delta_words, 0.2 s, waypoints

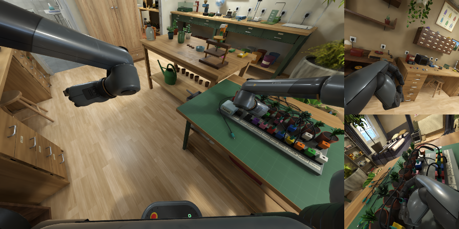R 496 456 493, 41 52 75, 77 24 -59, 0, tips 12 35 107, 24 53 110, 6 45 64, -14 43 56. L -335 264 348, -62 55 55, 72 13 68, 0, tips 13 -40 107, 25 -54 109, 6 -44 71, -13 -41 63. Base. Head -1 47. Camera 529, 0 74 68, 100 0 0

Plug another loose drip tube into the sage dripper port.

R right 4 down 20 near 6 tipnear 1 open 1t511527483i498476478m500500500r500499501 L right 2 away 1 tipaway 0 open 1t506476484i498522481m500500494r500499495 B500500499
